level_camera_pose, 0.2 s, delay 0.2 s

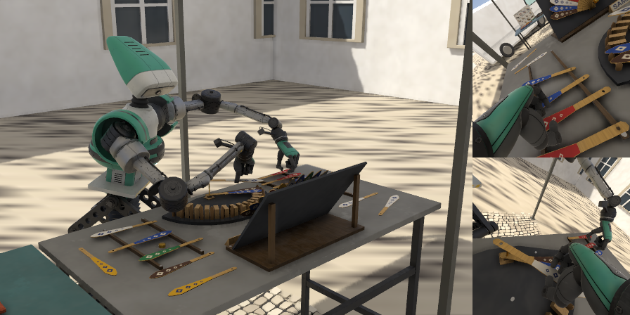R -6 671 1965, -14 99 3, 8 -1 100, 9, tips 18 29 107, 18 62 108, 6 43 68, -10 41 61, -22 40 55. L 203 720 2224, -9 99 -9, -64 1 76, 17, tips 17 -25 106, 17 -70 107, 6 -43 74, -10 -40 66, -22 -39 59. Base. Camera 757, 0 28 96, 100 1 0
R499668741486599503508499600009t500500500i500500500m500500500r500500500l500500500 L551680806491599491436501576017t500500500i500500500m500500500r500500500l500500500 B500500500

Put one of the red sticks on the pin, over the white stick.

R501668748487599502500498600005t500502498i501496498m500500501 Ll500500499
